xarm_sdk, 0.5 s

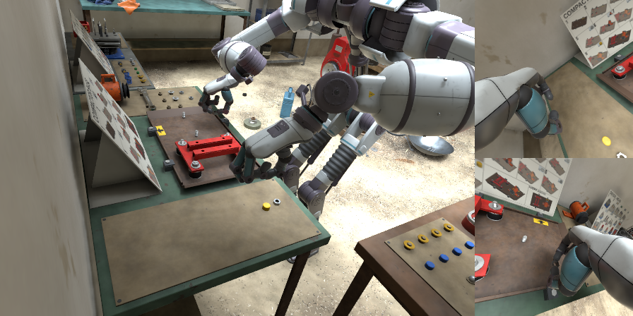R 521 -129 58, 1 -1 -100, 86 -50 1, 5, tips 24 38 133, 27 74 135, 9 55 81. L 649 417 175, 0 0 -100, -100 8 0, 16, tips 24 -33 133, 26 -84 135, 9 -54 93. Base. Camera 979 856 608, -42 -70 -57, -89 44 12
right.set_servo_cartesian([520.9, -128.9, 58.1, 179.2, 0.0, 59.7])
right.set_gripper_position(39)
right.move_thumb(23.8, 38.5, 132.8)
right.move_index(26.7, 73.7, 135.0)
right.move_middle(8.7, 55.0, 81.0)
left.set_servo_cartesian([649.0, 416.8, 174.8, -179.8, -0.2, -94.9])
left.set_gripper_position(115)
left.move_thumb(24.1, -32.6, 132.9)
left.move_index(25.9, -84.0, 135.1)
left.move_middle(8.5, -54.1, 92.7)
base.move(0.0, 0.0, 0.0)

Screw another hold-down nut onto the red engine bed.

right.set_servo_cartesian([521.1, -70.2, 66.0, 180.4, 0.0, 60.5])
right.set_gripper_position(0)
right.move_thumb(24.1, 41.4, 131.7)
right.move_index(26.7, 71.2, 133.7)
right.move_middle(8.7, 55.0, 80.9)
left.set_servo_cartesian([649.0, 417.0, 175.2, -179.7, -0.2, -94.9])
left.set_gripper_position(112)
left.move_thumb(24.1, -32.4, 132.9)
left.move_index(26.0, -84.0, 135.0)
left.move_middle(8.5, -53.9, 92.2)
base.move(0.1, 0.1, 0.0)
